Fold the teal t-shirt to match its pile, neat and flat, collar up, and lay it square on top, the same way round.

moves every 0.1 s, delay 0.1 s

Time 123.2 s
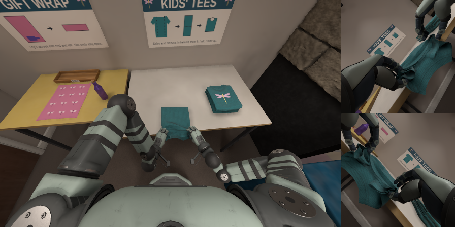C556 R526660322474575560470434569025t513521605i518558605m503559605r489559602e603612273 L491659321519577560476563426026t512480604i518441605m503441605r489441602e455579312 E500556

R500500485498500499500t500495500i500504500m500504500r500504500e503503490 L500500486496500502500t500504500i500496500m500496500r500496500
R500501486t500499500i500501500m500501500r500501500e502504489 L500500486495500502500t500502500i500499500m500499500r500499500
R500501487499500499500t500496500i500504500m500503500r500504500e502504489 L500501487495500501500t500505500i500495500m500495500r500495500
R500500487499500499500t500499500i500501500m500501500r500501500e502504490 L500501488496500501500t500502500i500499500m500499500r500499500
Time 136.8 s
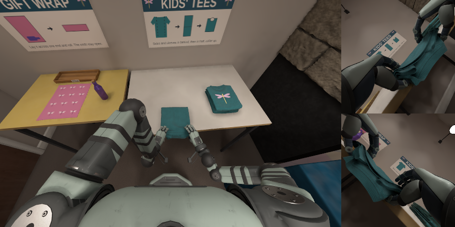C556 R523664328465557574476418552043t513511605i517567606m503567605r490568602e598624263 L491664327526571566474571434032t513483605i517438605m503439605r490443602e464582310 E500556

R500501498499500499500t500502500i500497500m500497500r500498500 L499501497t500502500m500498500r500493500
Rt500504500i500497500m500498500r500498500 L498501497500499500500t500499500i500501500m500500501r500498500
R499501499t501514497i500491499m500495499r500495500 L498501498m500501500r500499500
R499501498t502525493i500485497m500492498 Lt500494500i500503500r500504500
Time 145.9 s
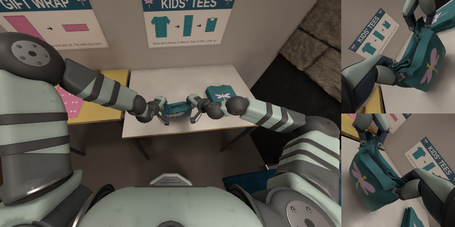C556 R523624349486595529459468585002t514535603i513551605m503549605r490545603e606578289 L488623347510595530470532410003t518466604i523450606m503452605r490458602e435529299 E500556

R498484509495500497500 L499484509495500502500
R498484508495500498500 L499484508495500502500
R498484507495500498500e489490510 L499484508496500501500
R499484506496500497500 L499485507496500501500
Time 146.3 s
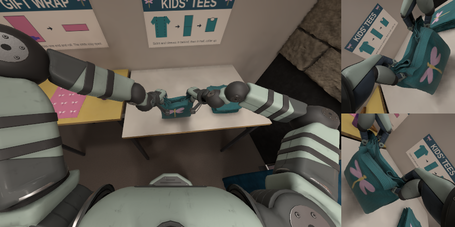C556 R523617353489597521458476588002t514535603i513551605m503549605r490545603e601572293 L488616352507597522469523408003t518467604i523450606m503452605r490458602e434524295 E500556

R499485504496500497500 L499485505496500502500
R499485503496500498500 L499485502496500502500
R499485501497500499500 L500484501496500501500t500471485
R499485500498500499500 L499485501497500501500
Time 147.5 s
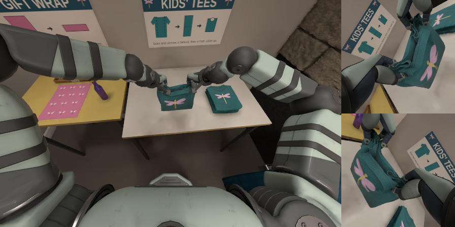C556 R523599356496600509458490590002t514535603i513551605m503549605r490545603e593558299 L488598355503600509468510406002t518467604i523450606m503452605r490458602e434516287 E500556

R499489499e497486498 L499488500
R500489499499500499500e497487498 L499489499499500501500
R500490498499500499500e496489499 L500490499498500501500
R500490499499500499500e496490499 L500491499
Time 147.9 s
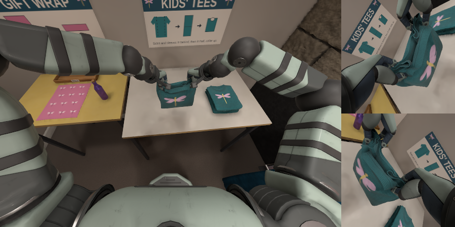C556 R523595356497600507458492590002t514535603i513551605m503549605r490545603e591552298 L488594355503600507468508405002t518467604i523450606m503452605r490458602e434515285 E500556

R499492499499500499500e496490499 L499492499
R499493499499500499500e496491499 L499493499499500501500
R499495499e497495500
hold
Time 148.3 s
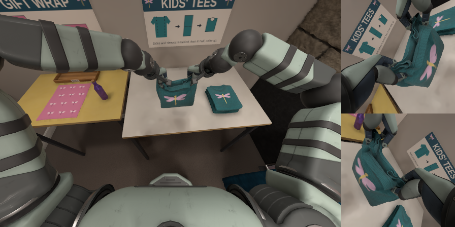C556 R523592356498600505457495590002t514535603i513551605m503549605r490545603e590547297 L488591355501600505468505405002t518467604i523450606m503452605r490458602e434513284 E500556

L499499499
hold
hold
hold
hold
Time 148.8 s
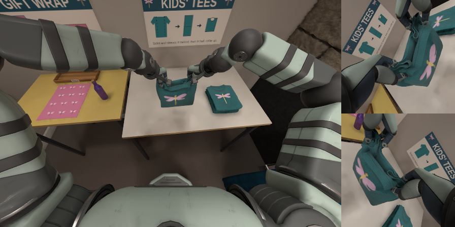C556 R523592357498600505457495590002t514535603i513551605m503549605r490545603e590547297 L488591355501600505468505405002t518467604i523450606m503452605r490458602e434513283 E500556

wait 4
R501499496 L501500495
R502500493500499500500 L502500492500499500500
R503500490499498500500 L503499489
R504501488499498500500 L504499487500499500500
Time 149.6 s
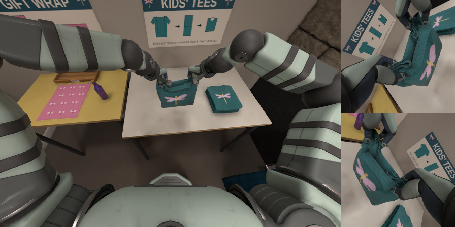C556 R523592355498600505457495590002t514535603i513551605m503549605r490545603e591547296 L489591354501600505469505405002t518467604i523450606m503452605r490458602e435513283 E500556

R505501488500498499500 L505500486499498500500
R505501487500498499500e508497493 L505501485499498500500e503499499
R505501486500498499500e509494491 L505500484499498500500e503498499
R505501485499498500500e509497491 L505500483500497500500e505497497
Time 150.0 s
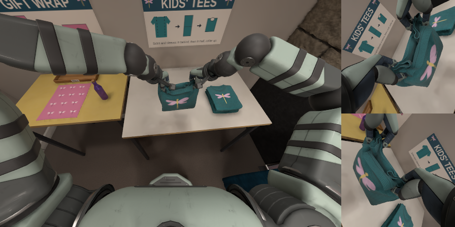C556 R525592351498600504454496589002t515535603i513551605m503549605r490545603e594547294 L491591348501600504471504404002t518467604i523450606m503452605r490458602e435512281 E500556

R506501484499497500500 L505500482500497500500
R507502484499497499500 L506500481499497501500
R507501484499497499500 L507500481499497501500
R506501483499497500500 L507500481499497500500
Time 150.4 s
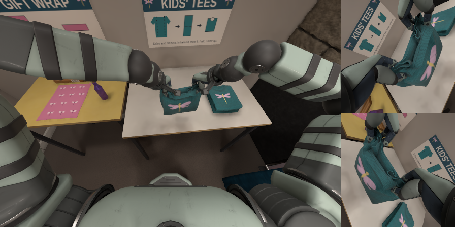C556 R528593345498600503451497587002t515535603i513551605m503548605r490545603e598546290 L493591341501600503475504403002t518467604i523450606m503452605r490458602e438510279 E500556

R506502482500497500500 L506501480499497500500
R506502482500497499500 L506501479499497500500t500471484
R506501483499497499500 L506500480500497500500
R506501483499497499500 L506500480499498500500
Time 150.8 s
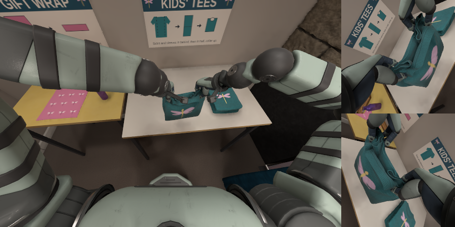C556 R531594338499600503447497585002t515535603i513551605m503548605r490545603e603547286 L497592333501600502480502402002t517467604i523451606m503452605r490458602e441507276 E500556

R506502483 L506500481499497501500
R506502484499498500500 L506501481499497501500
R506501484499497500500 L505501482499498500500
R506501485500497499500 L505500483500498500500
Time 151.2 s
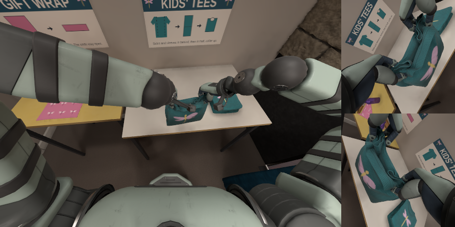C556 R534595331499600501444498583002t515535603i513551605m503548605r490545603e607549282 L500592325500600501484501401002t517467604i523451606m503452605r490458602e446505272 E500556

R505501486500497499500 L505500484500497500500e505500500
R504501487 L504500484e502503506
R503501488499498499500 L503500486499498500500e502502504
R503501489499498499500 L503500488499498500500
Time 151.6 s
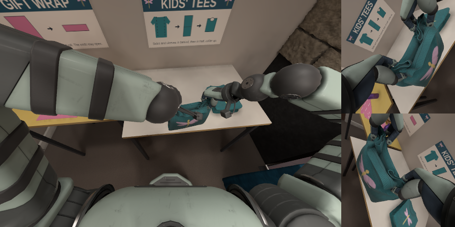C556 R537596325499600501440499580002t515535603i513551605m503548605r490545603e610550278 L502593319500600501487501401002t517467604i523451606m503452605r490458602e448505272 E500556

R503501490 L502500489
R503500492500499500500 L502500490500499500500
R501500495
hold
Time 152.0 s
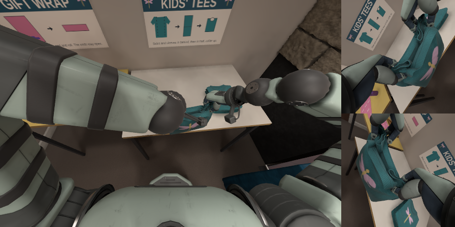C556 R538597321500600500439500579002t515535603i513551605m503548605r490545603e613551275 L504593314500600500489500401002t517467604i523451606m503452605r490458602e450505270 E500556

hold
hold
hold
hold
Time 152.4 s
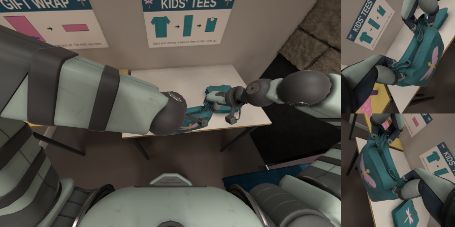C556 R538597321500600500438500579002t515535603i513551605m503548605r490545603e613551274 L504593314500600500490500401002t517467604i523451606m503452605r490458602e450505270 E500556

hold
L499499498 B502498499
R499499499 B508492497
B516484495
